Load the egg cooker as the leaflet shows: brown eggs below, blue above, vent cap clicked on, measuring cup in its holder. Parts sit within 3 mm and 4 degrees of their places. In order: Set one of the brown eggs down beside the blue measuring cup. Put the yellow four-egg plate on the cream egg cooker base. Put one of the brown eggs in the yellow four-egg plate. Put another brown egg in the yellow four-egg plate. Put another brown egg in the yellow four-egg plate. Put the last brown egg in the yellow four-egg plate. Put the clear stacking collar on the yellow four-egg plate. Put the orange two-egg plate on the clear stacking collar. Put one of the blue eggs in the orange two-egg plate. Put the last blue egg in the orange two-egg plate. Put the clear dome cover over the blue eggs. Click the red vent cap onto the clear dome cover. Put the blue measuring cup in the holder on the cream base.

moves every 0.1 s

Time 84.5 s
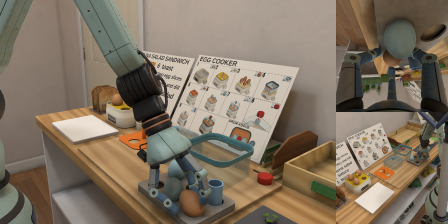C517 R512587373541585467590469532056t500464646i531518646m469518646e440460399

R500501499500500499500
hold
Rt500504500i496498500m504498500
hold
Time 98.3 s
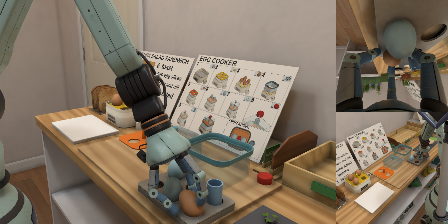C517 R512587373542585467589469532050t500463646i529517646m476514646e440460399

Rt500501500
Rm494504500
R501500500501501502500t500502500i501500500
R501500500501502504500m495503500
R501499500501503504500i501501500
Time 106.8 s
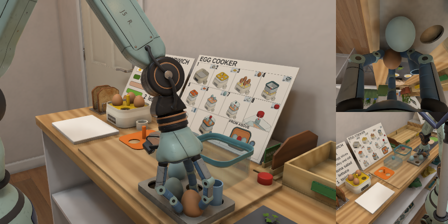C517 R512587373523595477593485532040t500473646i525515647m476513646e443462396

R500496500
R500489500
R499477502501501500500
R499464504501502500500
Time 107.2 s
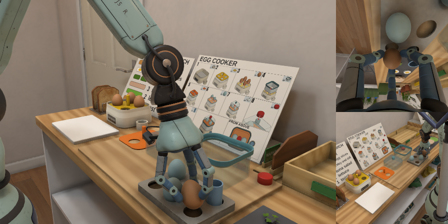C517 R512580374523595478594485531039t500473646i525515647m477513646e439460396

R495463513502505500500t500509497m509495496
R490472528504509500500t500510497i488492496m510494496
R486484540505512500500
R484493548505513500500i488492495
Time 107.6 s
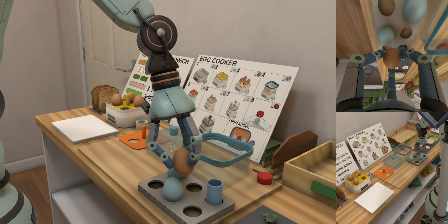C517 R507569387520596480597483517039t500473647i525515647m477513646e428455399

R483498551505513500500
R483499550505513500500
R482499550506514500500
R482499551506514500500
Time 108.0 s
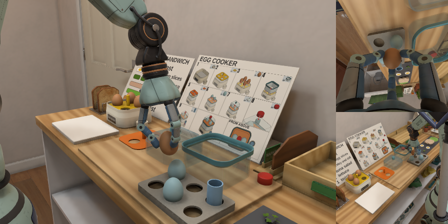C517 R500568409518597482598481495039t500473647i524515647m477513646e423454403

R482499551505514500500
R482499551505514500500
R482499551505514501500
R482499551506514501500
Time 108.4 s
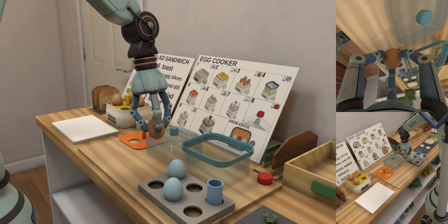C517 R492568431514598485595482474039t500473647i524515647m477513646e422454407

R482500550505513501500
R482499552505514501500
R482499552505514501500
R482500551505514501500
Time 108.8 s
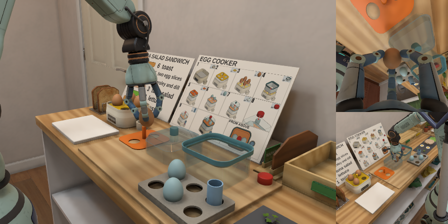C517 R484567454511599488587485454039t500473647i524515647m477513646e423456412

R482500551504514501500
R482499551504514501500
R482499551505514501500i489491496m511495496
R483499550504514502500
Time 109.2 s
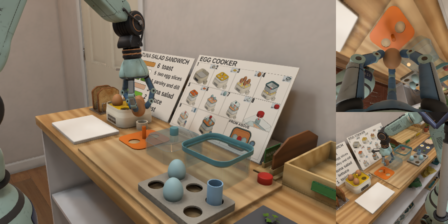C517 R476566476508599492576489436039t500473647i525514647m477513646e425459421

R483499550504514502500
R482499550504514502500
R482499550504514502500
R483499550503514502500
